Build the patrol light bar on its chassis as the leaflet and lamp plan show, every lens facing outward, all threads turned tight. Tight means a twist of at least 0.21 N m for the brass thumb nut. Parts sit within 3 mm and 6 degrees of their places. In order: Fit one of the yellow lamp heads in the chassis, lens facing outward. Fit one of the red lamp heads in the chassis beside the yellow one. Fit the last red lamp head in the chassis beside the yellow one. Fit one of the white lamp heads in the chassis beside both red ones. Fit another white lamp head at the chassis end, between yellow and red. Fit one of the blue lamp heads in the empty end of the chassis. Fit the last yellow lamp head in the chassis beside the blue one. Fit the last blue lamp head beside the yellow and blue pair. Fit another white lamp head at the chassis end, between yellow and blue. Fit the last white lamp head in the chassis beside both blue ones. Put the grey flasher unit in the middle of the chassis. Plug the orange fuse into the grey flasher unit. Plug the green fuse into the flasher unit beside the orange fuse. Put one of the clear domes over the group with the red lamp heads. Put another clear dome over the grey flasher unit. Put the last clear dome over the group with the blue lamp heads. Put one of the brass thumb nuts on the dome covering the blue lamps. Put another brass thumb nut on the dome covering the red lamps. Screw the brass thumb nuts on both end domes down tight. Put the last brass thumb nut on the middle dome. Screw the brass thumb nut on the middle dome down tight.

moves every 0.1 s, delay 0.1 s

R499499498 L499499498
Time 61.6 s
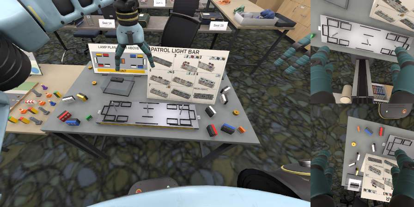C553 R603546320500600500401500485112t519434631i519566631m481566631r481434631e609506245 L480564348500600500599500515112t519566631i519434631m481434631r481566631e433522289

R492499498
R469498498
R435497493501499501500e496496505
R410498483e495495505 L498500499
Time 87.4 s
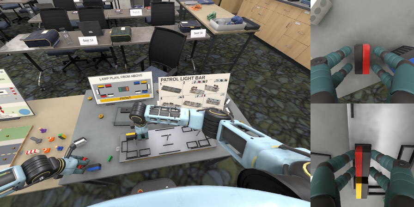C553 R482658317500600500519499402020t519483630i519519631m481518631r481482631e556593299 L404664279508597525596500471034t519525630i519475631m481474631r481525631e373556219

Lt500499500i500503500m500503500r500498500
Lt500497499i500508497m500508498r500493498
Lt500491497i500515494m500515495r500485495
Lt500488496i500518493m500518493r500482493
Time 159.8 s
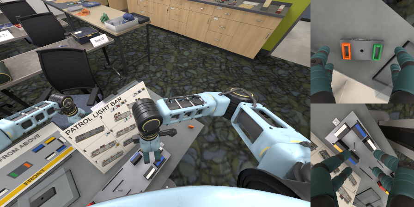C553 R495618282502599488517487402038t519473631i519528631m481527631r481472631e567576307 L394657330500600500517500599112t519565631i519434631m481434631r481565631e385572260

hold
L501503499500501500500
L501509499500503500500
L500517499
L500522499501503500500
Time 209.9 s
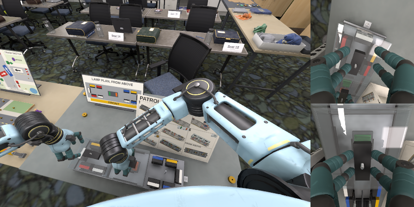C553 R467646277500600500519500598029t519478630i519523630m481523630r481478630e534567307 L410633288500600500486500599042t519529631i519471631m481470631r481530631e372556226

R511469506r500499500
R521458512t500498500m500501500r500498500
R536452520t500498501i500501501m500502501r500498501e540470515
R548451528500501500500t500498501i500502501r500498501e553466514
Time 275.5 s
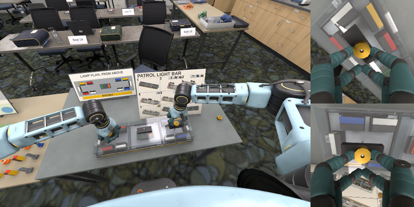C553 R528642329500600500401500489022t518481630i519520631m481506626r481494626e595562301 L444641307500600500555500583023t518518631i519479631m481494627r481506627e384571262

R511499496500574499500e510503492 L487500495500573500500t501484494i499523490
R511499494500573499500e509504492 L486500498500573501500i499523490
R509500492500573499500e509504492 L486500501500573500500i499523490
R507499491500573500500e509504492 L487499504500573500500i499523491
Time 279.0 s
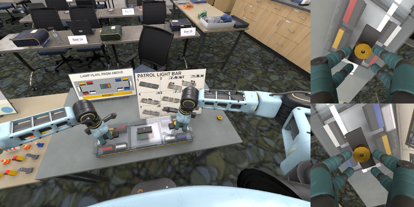C553 R534642324500600500512500599036t518474631i519526631m481525631r481475630e602567294 L437642306500600499571500429037t519527631i519473631m481475631r481525631e381566258

R497499510500429501500e493493508 L511499495500426500500e503505503
R495499509500429500500r500499500e492495508 L512500497500427500500
R493500508501429500500e490496509 L512500499500427500500
R491499506501428500500e490495509 L512499502500427500500
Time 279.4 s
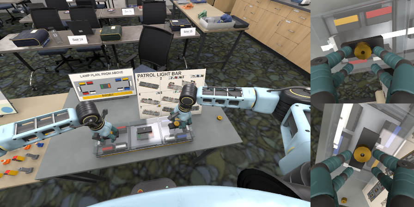C553 R533642328500600500436500577036t518474631i519526631m481526631r481474631e600564297 L440642305500600500600500506037t519527631i519474631m481475631r481525631e382568259

R490499504500428500500 L511499504500427500500
R489499502500428500500 L509499506500427500500
R489499500500428500500 L507500508500426500500
R489500497500429500500 L505500509500426500500
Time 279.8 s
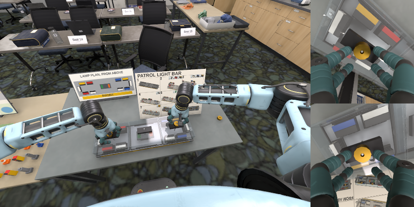C553 R529642329500600500400500504036t518474631i519526631m481526631r481474631e596563299 L444641307500600500562500578037t519527631i519474631m481475631r481525631e384571260

R490500495500429500500e491495507 L503500510500427500500
R491499493500429500500e493494506 L501499510500427500500
R492499491500428500500e495492505 L498499510500427500500
R493499489500428500500 L496500509500427500500
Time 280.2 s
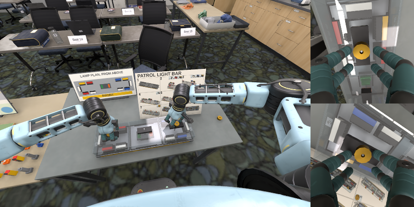C553 R526642328500600500429500430036t518474631i519526631m481526631r481474631e594562301 L444641310501600500483500599037t519527631i519474631m481475631r481525631e386574262

R496499488500429500500 L494500509500427500500
R498500488500429500500 L492500507500427500500
R501500488500429501500 L490499505500426501500e500504497
R503500488500430501500 L490499503500426501500
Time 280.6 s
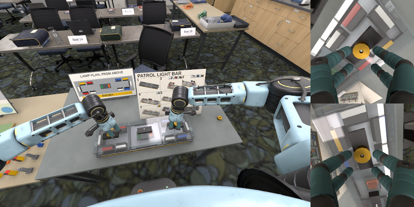C553 R525642324500600500503500400036t518474631i519526631m481526631r481474631e593560302 L442642313501600500415500553037t519527631i519474631m481475631r481525631e387577261

R503499491500447501500e501494500 L489499501500427500500
R502499494500469500500 L489500498500429500500
R501499497 L491500497500446500500
L495500498500468500500
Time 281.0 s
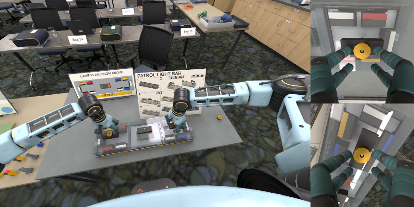C553 R525642322500600500556500417036t518474631i519526631m481526631r481474631e594558302 L439641314500600500404500473037t519527631i519474631m481475631r481525631e386578259

hold
hold
hold
L500499499
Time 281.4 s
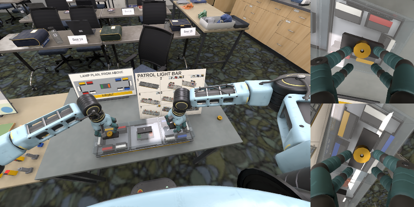C553 R525642322500600500557500418036t518474631i519526631m481526631r481474631e594558302 L438641314500600500410500455037t519527631i519474631m481475631r481525631e386579258

Rt500509500i500491500m500490500r500509500 Lt500490500i500510500m500509500r500491500
Rt500511500i500488500m500488500r500512500 Lt500488500i500512500m500511500r500489500
Rt500511500i500488500m500488500r500512500 L500499499500501500500t500488500i500512500m500511500r500489500
R500500499500501500500t500501499i500498499m500498499r500501499 Lt500499499i500504498m500501499r500498499
R500500500500509500500t500506497i500490496m500493497r500506497 L502500499501510500500t500494497i500512495m500506497r500493497
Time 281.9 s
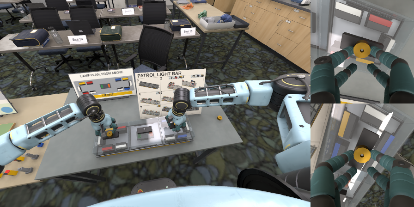C553 R525642322500600500557500418023t518480632i519520632m481516631r481483631e594558302 L438641314500600500410500456024t519519632i519479632m481484631r481516631e386579258

R499500503500529500500t500511495i500482492m500487493r500512494 L506500500501530500500t500489494i500520490m500513493r500487493
R498500506500549500500t500513495i500480491m500485492r500515493 L509499500500551500500t500487495i500522491m500515493r500485493
R498499509501562500500t501515495i500478491m500487494r500513494 L511499499500565500500t500485495i500523491m500513495r500488495
R500499510501567500500m500492497r500508497e497504501 L511499497500571500500m500508497e503493510
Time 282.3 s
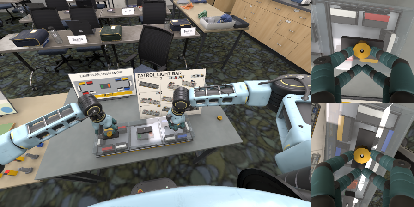C553 R525642323500600500534500406022t518481631i519519631m481506626r481493627e594559302 L439641314500600500402500482022t519519630i519480631m481493626r481506626e386579259

R502499510500569500500e498503501 L511499495500573500500e502492509
R504499509500569500500t500514495 L510499492500573500500m500507497e501492507
R506499509500570500500 L509499490500573500500e500492505
R508499507500570499500 L506499489500573500500
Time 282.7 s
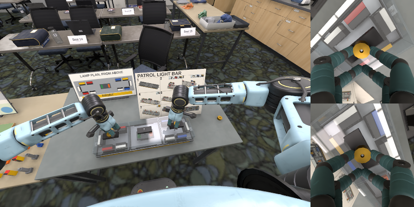C553 R525642326500600500458500409022t519481630i519520631m481505627r481493627e593561302 L443642313501600500420500559022t519518631i519480631m481494626r481506627e387577261

R509499506500570499500 L504499487500574500500
R510499504500569499500 L501499487500574500500
R511499502501569500500 L498499487501573500500
R511499500501569500500 L496500487500573500500
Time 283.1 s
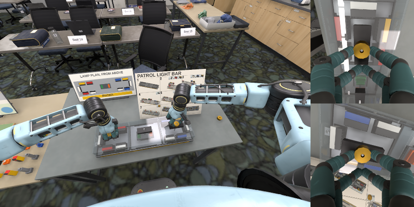C553 R528642329500600499405500467022t518482630i519520631m481505627r481493627e594563301 L445642310501600500491500600022t519518631i519480631m481494627r481506627e386574262

R511500498500570499500e510502493 L493499489500573500500
R511500496500570499500e508501494 L491499490500573501500
R510500494500570499500 L489499492500573500500
R509500492500570499500 L488500494500573500500
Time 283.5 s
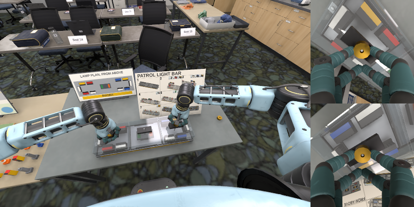C553 R531642329500600500411500545022t518482630i519520631m481505627r481493627e597564299 L444642306500600500568500573022t519518631i519480631m481494627r481506627e384572261

R507500491500570500500 L487500497500573500500
R505500491500561500500 L487499500501573500500e494488496
R503499494500541500500 L487499502501573500500e496489498
R502499497 L488499505501573500500e497489500
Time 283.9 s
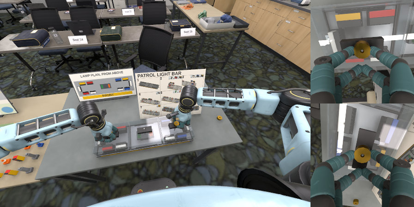C553 R533642326500600500469500595022t518482630i519520631m481505627r481493627e600566296 L440642305500600499600500498022t519519631i519481631m481494627r481506627e382569259

L489499507500573500500
L491500509500573500500
L493500511500573500500
L496499511501574500500
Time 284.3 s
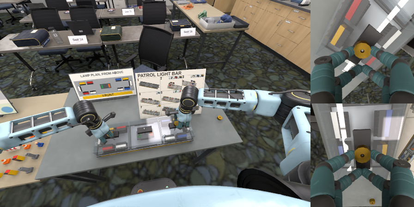C553 R534642326500600500486500599022t518481631i519520631m481505627r481493627e601566296 L437642307500600499565499424022t519519631i519481631m481494627r481506627e381565259

L498499512501574500500
L501499512501573500500
L504499511500573501500
L505500509500564501500e506494512
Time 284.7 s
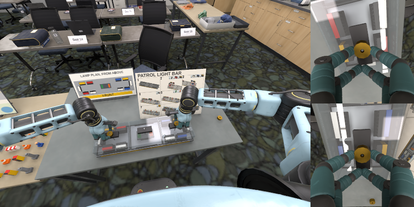C553 R534642325500600500486500599022t518481631i519519631m481505627r481493627e601566295 L435642310500600500486500401022t519519631i519481631m481494627r481506627e382564260

L504500506500543500500
hold
hold
L501499499501502500500
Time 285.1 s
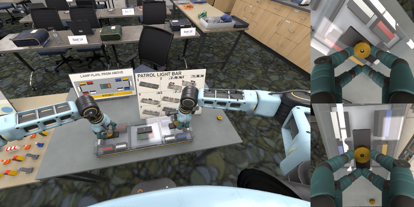C553 R534642325500600500486500599022t518481631i519519631m481505627r481493627e601566295 L436642313500600500435500424022t519519631i519481631m481494627r481506627e383563263

hold
hold
R502499499500506500500
R502499498500513500500t500520492i501470485m500485491r500515491
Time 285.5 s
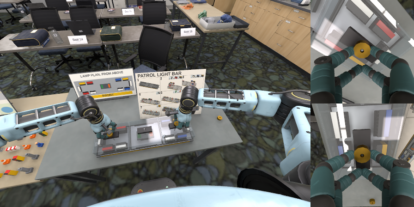C553 R534642325500600500486500599022t518481631i519519631m481505627r481493627e601566295 L436642313500600500433500425022t519519631i519481631m481494627r481506627e383563263

R502499497500518500500t500521491i501468483m500484490r500517490
R502499496500520500500m500484490
R502499496500520500500e502499499
R501499496500521500500e500497501
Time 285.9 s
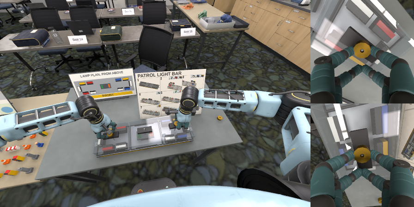C553 R534642324500600500503500600021t518481631i519519631m481504626r481494627e602567295 L437642313500600500433500425022t519519631i519481631m481494627r481506627e383563263

R501499496500521500500e500500500
R501499496500520500500e500500500
R501499497500514500500
hold
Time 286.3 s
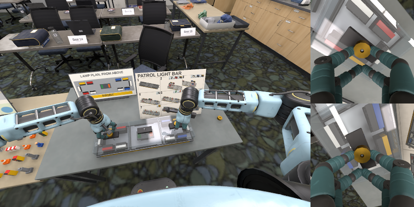C553 R534642323500600500526500597021t518481631i519519631m481504626r481494627e602566294 L437642313500600500433500425022t519519631i519481631m481494627r481506627e383563263

hold
hold
hold
R502499498500506500500
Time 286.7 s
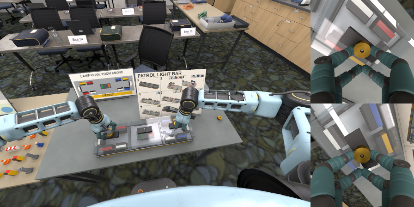C553 R534642323500600500532500595021t517481631i519519631m481504626r481494627e602566295 L437642313500600500433500425022t519519631i519481631m481494627r481506627e383563263

R501499497500511500500
R501499497500514500500
R501499497500514500500
R501499497500511500500
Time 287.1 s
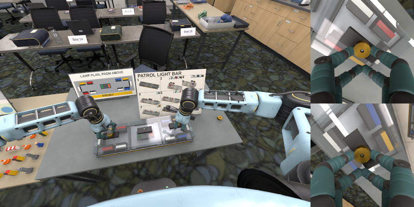C553 R533642323500600500542500591021t517481631i519519631m481504626r481494627e602567294 L437642313500600500433500425022t519519631i519481631m481494627r481506627e383563263

hold
hold
hold
hold
Lt500492497i501512496m500504498r500496498
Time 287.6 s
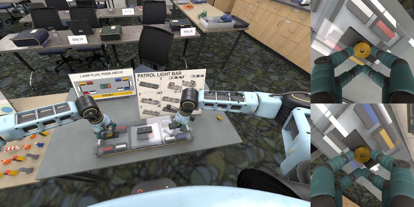C553 R533642322500600500548500588022t517481631i519519631m481504626r481494627e602567294 L436642313500600500433500425022t519519631i519481631m481494627r481506627e383563263

L500500499500496500500t500501500i500501500m500501500r500501500
L499500496500476500500t500502500i500498500m500498500r500502500
L497500492500454500500t500504500i500496500m500496500r500504500
Rt502521491i499468483 L497500489500437500500t500507500i500492500m500488502r500511502
Ri499468483 L498499488500429500500t500507500m500486503r500514503
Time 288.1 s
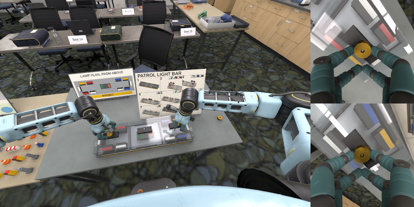C553 R533642322500600500548500588022t517481631i519519631m481504626r481494627e602567294 L436642312500600500451500413027t519522631i519478632m481492627r481508627e383563262

Ri498468483 L501499488500426500500t499503499i500497499m500487503r500513503
Ri498468483 L503499488500425500500t499500499m500491502r500509502
Ri498468483 L505499488500426500500t500499500i500501500m500494502r500506502e499504496
Ri498468483 L507499489500426500500i500501500e500504498
